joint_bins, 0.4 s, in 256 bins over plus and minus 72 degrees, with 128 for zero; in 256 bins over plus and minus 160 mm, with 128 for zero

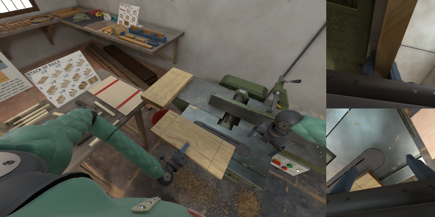R joints 68 71 -93 123 70 -74 -80, 574 -373 935, 0 1 -100, -70 -71 -1, 110. L joints 48 33 -119 117 -62 -84 20, 506 -15 844, 93 -37 0, 0 0 100, 22. Torso joints 825. Base. Head 16 49. Camera 137 18 1581, 63 18 -76, 27 -96 0

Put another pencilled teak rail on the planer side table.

128 128 128 128 128 128 128 254 128 128 129 128 130 128 126 120 128 128 128 128 128 128
